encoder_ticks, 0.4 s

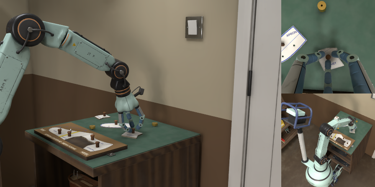R joints 11 6 101 10 41 101, 537 -74 32, 34 2 -94, -44 -88 -17, 22, tips 0 -18 146, 16 9 146, -17 9 147. Torso joints 51. Base. Camera -320 -1043 414, 67 72 -19, 73 -68 0
2170,2115,3195,2166,2512,3198,22,0,-18,146,16,9,146,-17,9,147,51,0,0,2048

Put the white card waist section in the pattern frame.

2170,2120,3201,2169,2501,3195,22,0,-18,146,16,9,146,-17,9,147,51,0,0,2048
